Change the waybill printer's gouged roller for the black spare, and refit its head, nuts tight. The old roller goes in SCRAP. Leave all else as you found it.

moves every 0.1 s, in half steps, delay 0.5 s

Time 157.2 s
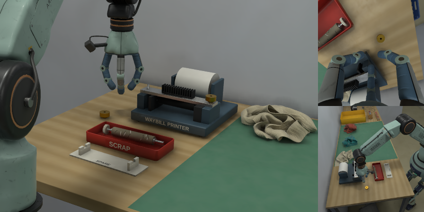C520 R478606581501600500490500599037t500474646i524513647m478513647e459507505

hold
R502500500
hold
hold
hold
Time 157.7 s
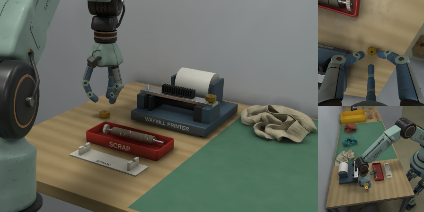C520 R468614583500600500428500570037t500474646i524513647m478513647e455510508

R500516500
R500532498
R500538498
R500532500
R500528500
R500522500
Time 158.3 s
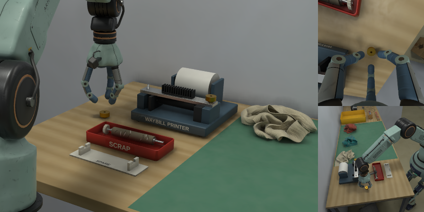C520 R468614583500600500428500569037t500474646i524513647m478513647e455511509

R500512500
hold
hold
hold
R500500500500498500500t500504500i495498500m505497500
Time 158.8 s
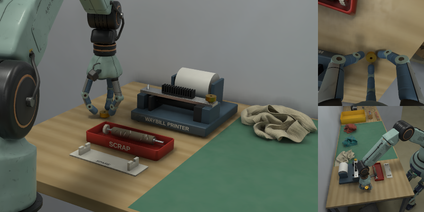C520 R468622583500600500428500569037t500474646i524513647m478513647e455514511

R500500500500496500500
Rt500504501i495498500m505497500
R500500500500498502500t500504501i495497500m505497500
R500500500500496502500t500505500i496497500m505497500
R500498500500494500500t500506500i495497500m505497500
R500490500500486500500t500504498i496498498m504497498
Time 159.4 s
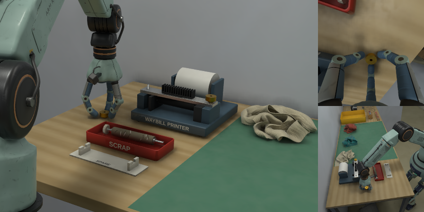C520 R468624583500600500427500568033t500476646i522512647m480512647e455515512

R502478500500472500500t500507496i490495494m509494494
R513456503500446500500t500511494i486492491m514491491
R529436507500424502500m514491492
R546430511499410502500i487492493
R561428514499400502500i488492494m514492493
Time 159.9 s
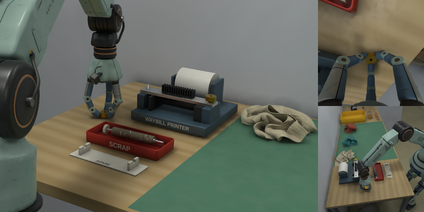C520 R468623583500600500423500563023t500480648i518510648m484510648e455514511

R569432514500396502500
R572442516500398502500
R574456515500398500500
R572474516500404500500
R550502511500430500500
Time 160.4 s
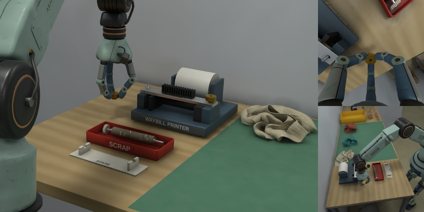C520 R476609585500600500400500506021t500481647i516510646m485509646e457511509

R524522505500460500500
R507518502500480500500
hold
hold
hold
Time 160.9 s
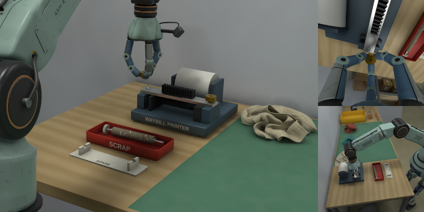C520 R495597588500600500434500425021t500481647i517509646m485509646e465515509

hold
R498506499
R498510499i487493494m512491493
R498512500
R500512500
R500508500
hold
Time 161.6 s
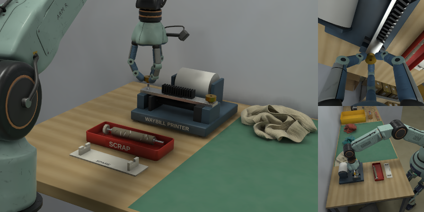C520 R497600589500600500445500417021t500481647i517509646m485509646e467517510

hold
R500504500500506500500
R500508500500518500500
R500508500500554500500
R500504500500588498500
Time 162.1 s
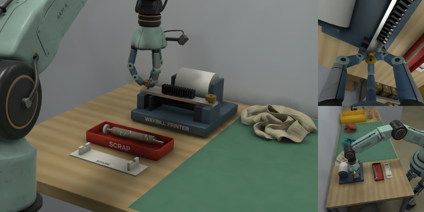C520 R497603589500600500445500417021t500481647i516510646m485509646e467518511

R500504500500606498500
R500504498500610498500
R500504498500612498500
R500504498500612498500
R500504498500612498500
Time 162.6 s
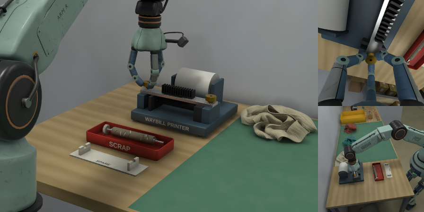C520 R497604589500600500424500436021t500481646i516509646m485509646e467518511

R500504498500610498500
R498504499500612498500
R498504499500610500500
R497504497500612500500
R497504497500612498500
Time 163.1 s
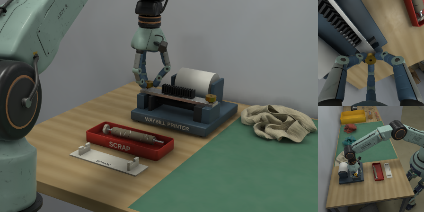C520 R497604589500600500403500523021t500481646i516509646m485509646e467518511

R498504499500610498500
R498504499500610500500i489491494m514491492
R498504499500610500500
R498504499500610498500
R495504497500612498500
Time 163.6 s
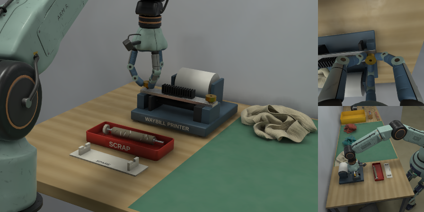C520 R497604589500600501480499598021t500481646i515510646m484509647e467518511

R496504499500610500500
R496504499500610500500
R496504499500610498500
R496504499500612498500
R496504501500612498500
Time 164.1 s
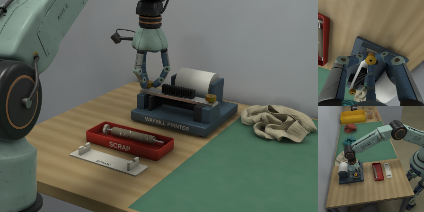C520 R497604589500600500574499567021t500481646i516510646m484509646e467518511

R496504501500612498500
R496504501500610498500
R496504501500610500500
R498504500500610500500m512489493
R498504500500610498500
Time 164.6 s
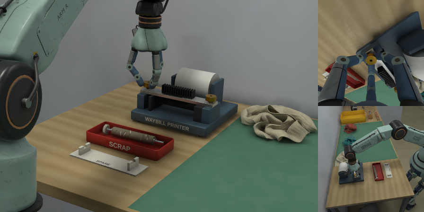C520 R497604589500600500595500470021t500481646i516510646m485510646e467518511

R498504500500604498500
R498504500500564498500
R498504500500524500500
hold
Ri486493493
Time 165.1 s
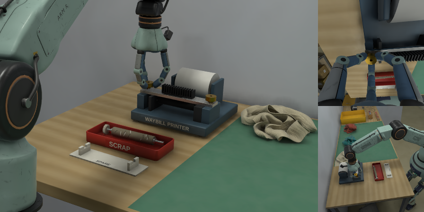C520 R497604589500600500523500403021t500481646i517510646m485510646e467518511

Rt500508497i490494495m509492495
R500502500498498500500t500503499i496498499m503497499
R502500501498490500500t500499500i501500500m499501500
R502500501500452500500t500497500i503501500m497502500
R500500500500412502500t500495500i505502500m496502500
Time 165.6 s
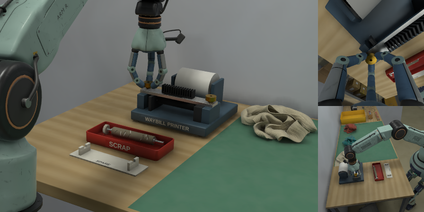C520 R497604589500600501484501401021t500481646i517509646m485509646e467518511

R500500500499394502500
R500500500499390502500i502501500m497502500
R500500500500390502500i501501500m497501500
R500500500500390502500
R500500500500388502500t500499500
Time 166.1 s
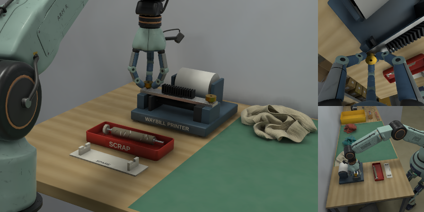C520 R497604589500600500509500400027t500479646i519511647m483511647e467518511

R500500500499388502500
R500500500499390502500
R500500500499390504500
R500500500501390504500
R500500500500390502500
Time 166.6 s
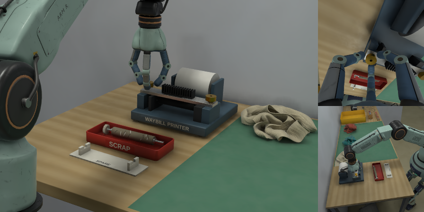C520 R497604589500600500585500448034t500475646i522512647m479513647e467518511

R500500500500390502500
R500500500500392502500
R500500500500390502500
R500500500499390502500
R500500500499390502500
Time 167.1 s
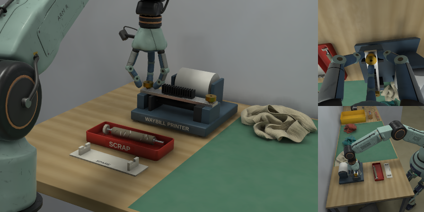C520 R497604589500600500587500548035t500474646i522513647m478513647e468518511

R500500500500388502500
R500500500500390502500
R500500500500390502500
R500500500500390502500
R500500500500390502500
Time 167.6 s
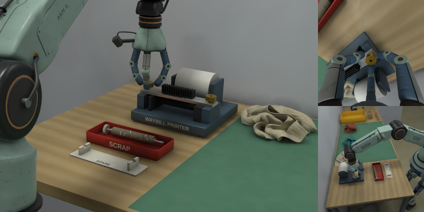C520 R497604589500600500492500600035t500474646i522513647m478513647e468519511

R500500500500390500500
R500500500500390500500
R500500500499390502500
R500500500499390502500
R500500500500390502500
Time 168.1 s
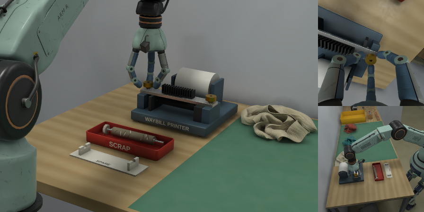C520 R497604589499600500415499552035t500474646i522513647m478513647e468518511

R500500500500398502500
R500500500500438502500
R500500500500478500500
hold
hold
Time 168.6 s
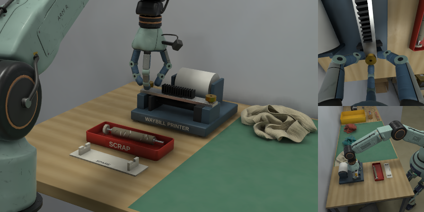C520 R497604589500600500412500452035t500474646i522513647m478513647e468519511

R500500500500502500500t500505500i495497500m505497500
R500500500500504500500
R500500500500504500500t500505500
R500500500500504500500t500505500i495497500m505497500
R500500500500504500500t500499500i495497500m505497500
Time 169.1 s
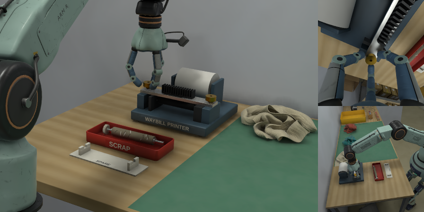C520 R497604589500600500445500416035t500474646i522513647m478513647e467518511

R500500500500512500500t500502499i497498498m503498498
R500500500500548500500t500507497i492496495m508495495
R500502500500588498500t500511495i487494492m512492492
R500500500500606498500t500511495i485494492m513491492
R500498500501610498500i486494493m513491493
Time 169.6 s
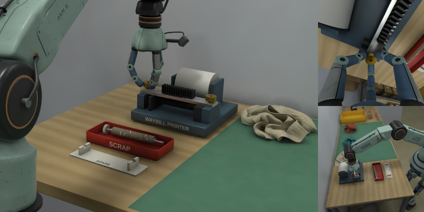C520 R497604589500600500443500418024t500480647i517510647m483510647e467518511

R500498500501610498500
R500498500500610498500
R500498500500610498500i486495494
R500498500500610498500
R500498500500610498500
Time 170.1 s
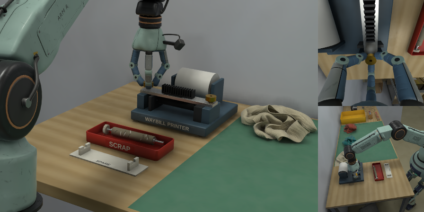C520 R497604589500600500408500461021t500481646i517508646m484510646e468519511

R500500500500610498500
R500500500500610498500
R502498500500610498500i485496493m512490493
R502500500501610498500
R500500500501610498500
